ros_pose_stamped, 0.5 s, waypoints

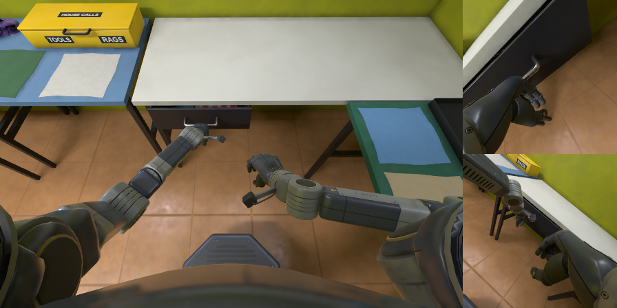R 342 -71 833, 10 17 -98, 96 26 14, 26, tips 15 26 124, 21 67 125, 4 67 125, -12 68 121, -27 70 109. L 585 117 641, 1 0 -100, -100 4 -1, 8, tips 15 -35 124, 21 -58 125, 4 -59 125, -13 -59 121, -28 -61 110. Base. Head 0 62. Camera 95 -1 1444, 47 0 -88, 0 -100 0
right_pose: {position: {x: 0.3422, y: -0.0708, z: 0.8332}, orientation: {x: -0.601, y: -0.793, z: -0.098, w: 0.010}}
right_gripper: {position: 0.0263}
right_thumb: {thumb_x: 0.0149, thumb_y: 0.0260, thumb_z: 0.1241}
right_index: {index_x: 0.0210, index_y: 0.0672, index_z: 0.1250}
right_middle: {middle_x: 0.0040, middle_y: 0.0674, middle_z: 0.1253}
right_ring: {ring_x: -0.0122, ring_y: 0.0682, ring_z: 0.1215}
right_little: {little_x: -0.0275, little_y: 0.0701, little_z: 0.1089}
left_pose: {position: {x: 0.5845, y: 0.1169, z: 0.6413}, orientation: {x: -0.692, y: 0.722, z: -0.002, w: 0.005}}
left_gripper: {position: 0.0082}
left_thumb: {thumb_x: 0.0149, thumb_y: -0.0354, thumb_z: 0.1245}
left_index: {index_x: 0.0209, index_y: -0.0584, index_z: 0.1251}
left_middle: {middle_x: 0.0042, middle_y: -0.0588, middle_z: 0.1252}
left_ring: {ring_x: -0.0126, ring_y: -0.0589, ring_z: 0.1214}
left_little: {little_x: -0.0276, little_y: -0.0610, little_z: 0.1095}
base: {forward: 0.0000, left: 0.0000, turn_left: 0.000}
head: {pan: -0.001, tilt: 1.083}

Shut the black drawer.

right_pose: {position: {x: 0.3429, y: -0.0706, z: 0.8329}, orientation: {x: -0.601, y: -0.793, z: -0.097, w: 0.011}}
right_gripper: {position: 0.0267}
right_thumb: {thumb_x: 0.0150, thumb_y: 0.0257, thumb_z: 0.1239}
right_index: {index_x: 0.0213, index_y: 0.0680, index_z: 0.1247}
right_middle: {middle_x: 0.0039, middle_y: 0.0675, middle_z: 0.1249}
right_ring: {ring_x: -0.0121, ring_y: 0.0681, ring_z: 0.1215}
right_little: {little_x: -0.0276, little_y: 0.0703, little_z: 0.1091}
left_pose: {position: {x: 0.6019, y: 0.1173, z: 0.6435}, orientation: {x: -0.691, y: 0.723, z: 0.003, w: -0.001}}
left_gripper: {position: 0.0103}
left_thumb: {thumb_x: 0.0147, thumb_y: -0.0355, thumb_z: 0.1245}
left_index: {index_x: 0.0209, index_y: -0.0581, index_z: 0.1254}
left_middle: {middle_x: 0.0040, middle_y: -0.0628, middle_z: 0.1268}
left_ring: {ring_x: -0.0126, ring_y: -0.0588, ring_z: 0.1214}
left_little: {little_x: -0.0276, little_y: -0.0618, little_z: 0.1095}
base: {forward: -0.0001, left: 0.0000, turn_left: 0.000}
head: {pan: -0.001, tilt: 1.081}
